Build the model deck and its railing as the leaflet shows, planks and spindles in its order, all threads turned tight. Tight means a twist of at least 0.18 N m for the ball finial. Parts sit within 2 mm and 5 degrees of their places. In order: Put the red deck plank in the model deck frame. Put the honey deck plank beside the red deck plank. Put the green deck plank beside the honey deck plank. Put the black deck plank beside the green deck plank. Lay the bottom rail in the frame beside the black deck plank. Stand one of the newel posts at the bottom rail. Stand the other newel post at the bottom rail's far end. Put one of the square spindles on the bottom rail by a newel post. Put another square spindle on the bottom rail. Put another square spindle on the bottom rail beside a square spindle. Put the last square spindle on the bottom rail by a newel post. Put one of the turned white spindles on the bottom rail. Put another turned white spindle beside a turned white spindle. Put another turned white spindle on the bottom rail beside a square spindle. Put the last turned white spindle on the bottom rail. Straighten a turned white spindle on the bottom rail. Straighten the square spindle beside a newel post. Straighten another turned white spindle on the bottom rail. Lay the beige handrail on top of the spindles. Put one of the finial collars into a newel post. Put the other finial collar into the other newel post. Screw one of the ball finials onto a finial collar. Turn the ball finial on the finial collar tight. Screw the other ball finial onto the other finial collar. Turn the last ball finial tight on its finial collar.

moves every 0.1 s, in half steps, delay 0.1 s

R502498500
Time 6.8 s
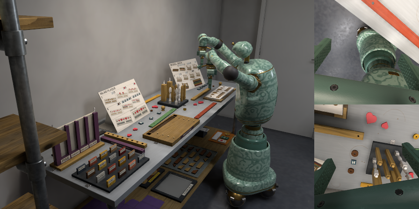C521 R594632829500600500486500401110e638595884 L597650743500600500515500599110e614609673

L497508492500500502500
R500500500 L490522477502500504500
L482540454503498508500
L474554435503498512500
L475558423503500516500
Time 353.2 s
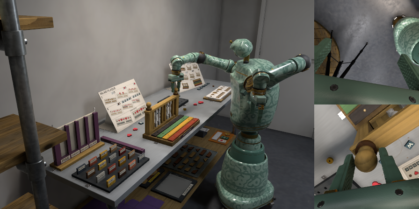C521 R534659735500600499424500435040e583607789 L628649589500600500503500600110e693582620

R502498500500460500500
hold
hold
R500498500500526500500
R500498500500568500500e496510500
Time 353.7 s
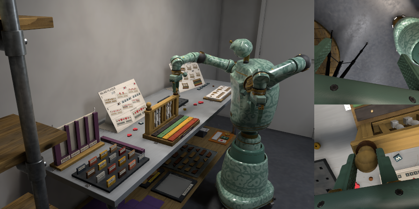C521 R534659735501600499443499418032e583606789 L627649589500600500503500600110e693582620

R502498500502598500490
R502498500500608500500
R502498500500606500500
R500498500500608498500
R500498500500608498500
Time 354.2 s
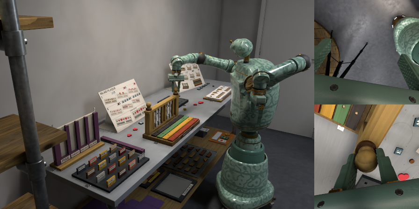C521 R534659735500600499400500496032e582608789 L627649589500600500503500600110e693581620

R502498500500606500500
R502498500500608500500
R502498500500608500500
R502500500500606500500e496514502
R502500500500608500500
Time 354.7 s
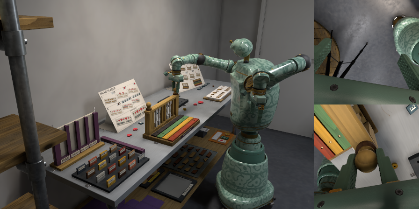C521 R534659735500600500445500584032e582610789 L628649589500600500503500600110e693581620

R502498500500608500500
R502498500500608500500
R502498500500606500500
R502500500500606500500
R500500500500606500500
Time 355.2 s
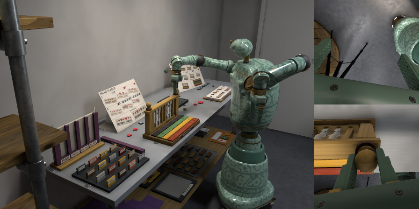C521 R534659735501600500543500591032e581613789 L627649589500600500503500600110e693581620

R500498500500608500500e498518500
R500500500500608500500
R502500500500608500500
R502500500500608500500
R500500500500608500500
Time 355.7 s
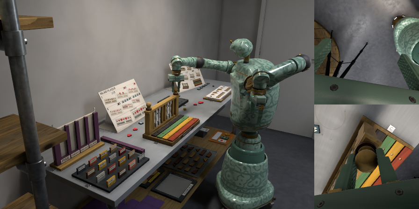C521 R534659735501600500599499510032e581617789 L628649589500600500503500600110e693581620

R500500500500606500500
R502500500500608500500
R502500500500608500500
R500500502500608500500
R500500500500582500500
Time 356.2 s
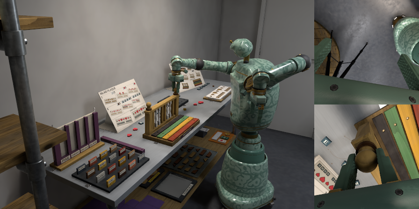C521 R534659735501600499560499420032e580620788 L627649589500600500503500600110e693581620

R502500500500540500500e498514498
hold
hold
hold
hold
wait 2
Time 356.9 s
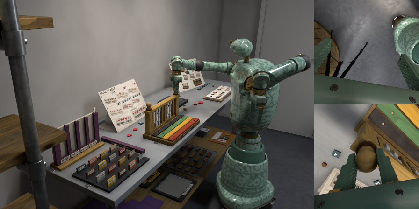C521 R534659735501600499536499407032e580623788 L628649589500600500503500600110e693581620

hold
R502500500500500500510
R502500500500500500509
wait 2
R500498500500474500500
R500498500500432500500
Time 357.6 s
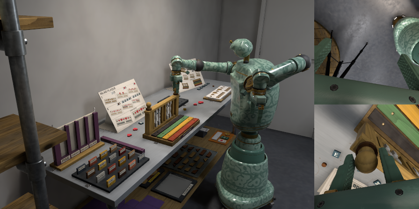C521 R534660735501600499536499407041e580623788 L628649589500600500503500600110e693581620

R500498500498402500500
R500498500498394500500
R502500500500394500500
R502500500500392502500
R500498500500392502500
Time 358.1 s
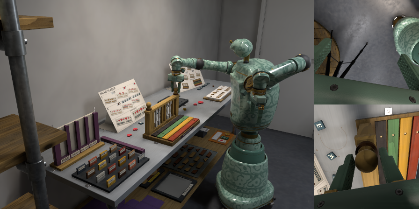C521 R534660735501600499594498466041e580619788 L628649589500600500503500600110e693581620

R500498502500392500500
R502498500500394500500
R500498500498392500500
R500498500498392500500
R502500500500394500500
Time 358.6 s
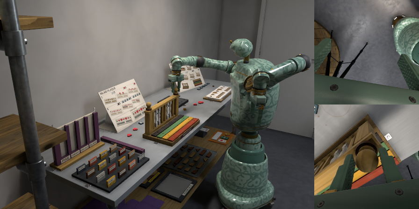C521 R534660735501600500578499563041e581615789 L628649589500600500503500600110e693581620

R502498500500392502500e500494500
R500498500498392500500
R500500502498394500500
R500500502500394502500
R500498500500392502500
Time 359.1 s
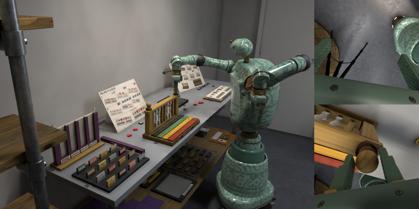C521 R534660735501600499487501599041e581612789 L628649589500600500503500600110e693581620

R502498500500392500500
R502500500500394500500
R500500500498392500500
R500498500498392500500
R500498500500392500500
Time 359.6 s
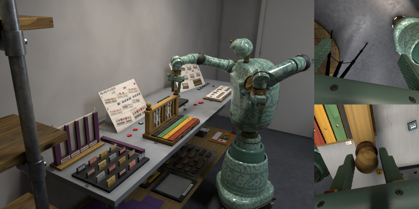C521 R534660735500600499409501541041e582609789 L628649589500600500503500600110e693581620

R502498500500392500500
R502498500500394500500
R500498500498394500500e500500500
R500500500498392500500
R500500502500416500483
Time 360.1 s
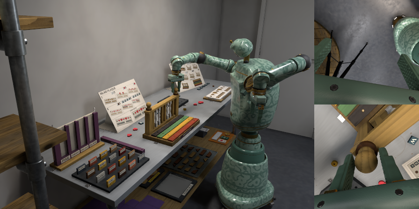C521 R534659734501600499418500443041e583607788 L628649589500600500503500600110e693581620

R502498500500462500500
R502498500500490500500
hold
R500498500500526500500
R502498500500568500490
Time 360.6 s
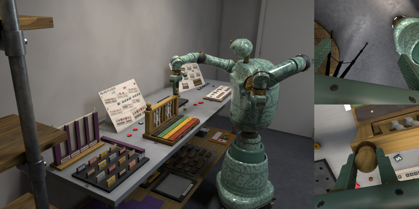C521 R534660735501600499445500416031e583607788 L628649589500600500503500600110e693581620

R502498500500598500500
R502498500500606500500
R502498500500606500500
R502498500500608500500
R500498500500610498500e498512500
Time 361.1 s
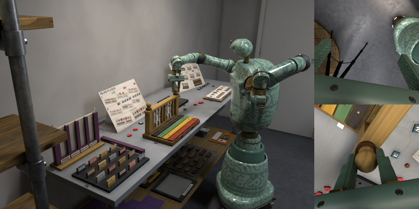C521 R534660735500600499401500485031e582608789 L627649589500600500503500600110e693581620

R500500500500606498500
R502500500500606498500
R502500500500606500500
R502500500500608498500
R502500500500608498500
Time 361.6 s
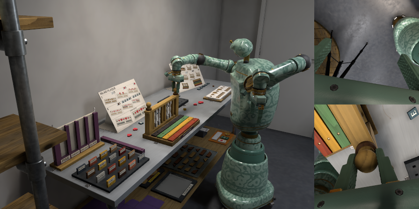C521 R534660735500600499436500577031e582610789 L628649589500600500503500600110e693581620

R502500500500608498500
R502500498500606498500e498518500
R502500498500606500500
R502500500500608500500
R502500500498608500500
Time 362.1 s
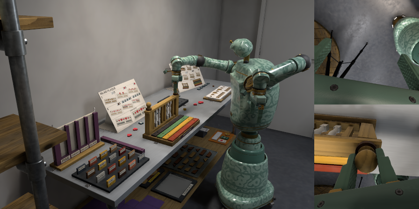C521 R534660735501600500533499594031e581614789 L627649589500600500503500600110e693581620

R500500500500608500500
R500500500500608500500
R500500500500608500500
R502500500500606500500
R502500500500608500500
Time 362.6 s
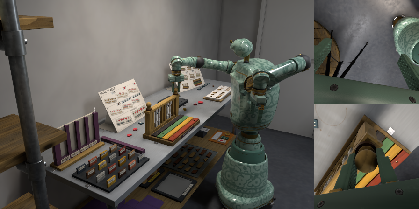C521 R534660735501600500598499521031e581617789 L628649589500600500503500600110e693581620

R500500500500608500500
R500500500500608500500e498522498
R502500500500606500500
R502500500500606500500
R502500500500584500500
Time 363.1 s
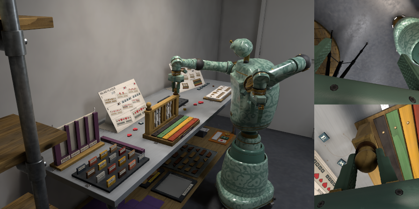C521 R534660735501600500575499434031e580621788 L628649589500600500503500600110e693581620

R502500500500540500500
hold
hold
R500500500498500500510
R500500500498500498509
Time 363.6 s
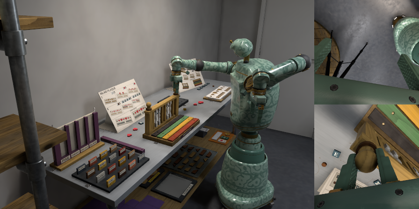C521 R534660735501600499536499407031e580623788 L628649589500600500503500600110e693581620

hold
R502498500
R502498502500492502500
R500498502500454502500
R500500500500414500500
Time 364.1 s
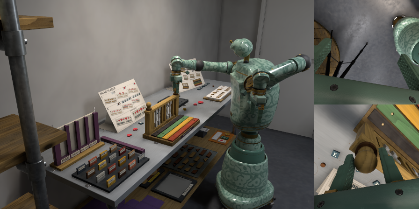C521 R534660735501600499538498408040e580623788 L628649589500600500503500600110e693581620

R502498498500396500500
R502498500500394500500
R500498502500392500500
R500498502498392500500
R500500500498394502500
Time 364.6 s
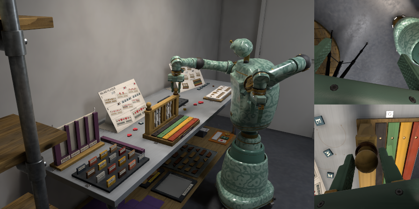C521 R534660735502600500597498476040e580618788 L628649589500600500503500600110e693581620

R500500500500394502500
R502498500500392500500
R502498500500392500500e502492500
R500498500500392500500
R500498500498394500500
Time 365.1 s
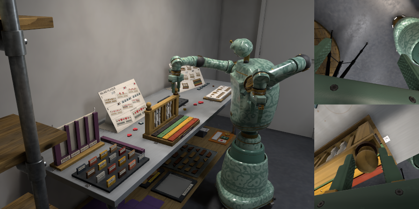C521 R534660735501600500571499571040e581615789 L628649589500600500503500600110e693581620

R500498500498394500500
R500498502498392502500
R502500500500392502500
R502500500500394502500
R500498500500394500500
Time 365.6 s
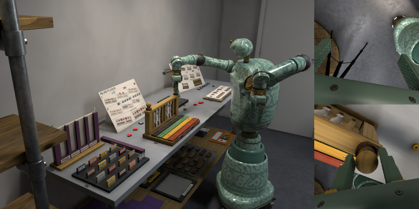C521 R534660735501600500477500597040e582611789 L628649589500600500503500600110e693581620

R500498502500392500500
R500498500498392500500
R500500500498392500500e500502502
R502500500500394500500
R502500500500394500500
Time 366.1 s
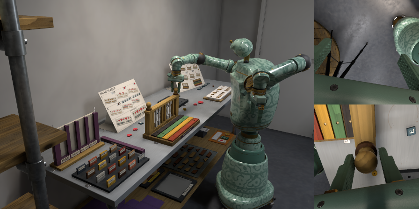C521 R534660735500600499405501530040e582609789 L628649589500600500503500600110e693581620

R502498500500392500500
R500498500500392500500
R500498500498392500500
R502498500498400500493
R500498502500438500500
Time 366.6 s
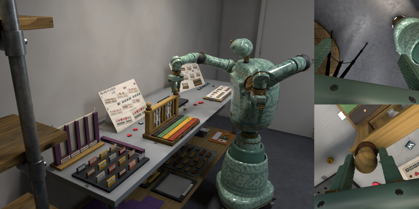C521 R534660734501600499424500434040e583608788 L628649589500600500503500600110e693581620

R500500500500478500493
hold
R502500500500508500500
R500500500500546500493
R500500502500586500493
